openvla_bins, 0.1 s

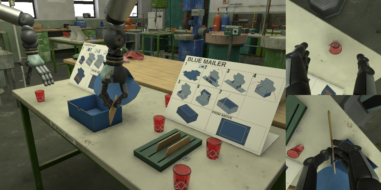R -109 31 829, -7 94 34, -100 -8 0, 0, tips 0 -10 144, 23 6 146, 0 6 146, -23 6 146. L -554 -68 1195, 8 96 27, -92 -3 38, 126, tips 0 75 145, 23 -74 146, 0 -74 147, -23 -74 146. Base. Camera 1220, -1 -94 -33

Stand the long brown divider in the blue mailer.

113 123 142 127 107 121 0 128 128 128 128 128 128 128 128 128 128 128 128 128 128 128 128 128 128 255 128 128 128 128 128 128 128 128 128 128 128 128 128 128 128
